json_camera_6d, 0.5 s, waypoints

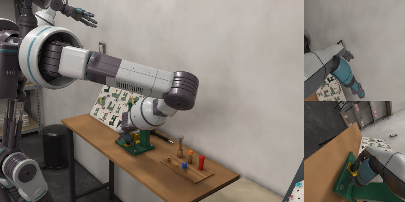R -119 225 1728, 34 68 65, -63 -34 70, 27, tips 22 29 153, 23 99 155, 9 54 92. L -378 -526 2016, 94 33 2, 6 -11 -99, 119, tips 21 14 152, 30 -130 154, 6 -130 154. Base. Camera 837, 5 -94 -33
{"right": {"position": [-0.119, 0.225, 1.728], "rotation": [-0.699, 0.643, -0.315, -0.630, -0.344, 0.696], "gripper": 0.027, "thumb": [0.022, 0.029, 0.153], "index": [0.023, 0.099, 0.155], "middle": [0.009, 0.054, 0.092]}, "left": {"position": [-0.378, -0.526, 2.016], "rotation": [0.323, -0.938, 0.127, 0.059, -0.114, -0.992], "gripper": 0.119, "thumb": [0.021, 0.014, 0.152], "index": [0.030, -0.130, 0.154], "middle": [0.006, -0.130, 0.154]}, "base": [0.000, 0.000, 0.000]}

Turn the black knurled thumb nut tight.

{"right": {"position": [-0.129, 0.225, 1.740], "rotation": [-0.499, 0.708, -0.499, -0.844, -0.267, 0.465], "gripper": 0.023, "thumb": [0.022, 0.028, 0.153], "index": [0.022, 0.088, 0.155], "middle": [0.009, 0.054, 0.092]}, "left": {"position": [-0.375, -0.525, 2.020], "rotation": [0.325, -0.937, 0.129, 0.060, -0.116, -0.991], "gripper": 0.119, "thumb": [0.021, 0.013, 0.152], "index": [0.030, -0.130, 0.154], "middle": [0.006, -0.130, 0.154]}, "base": [0.001, 0.000, -0.001]}
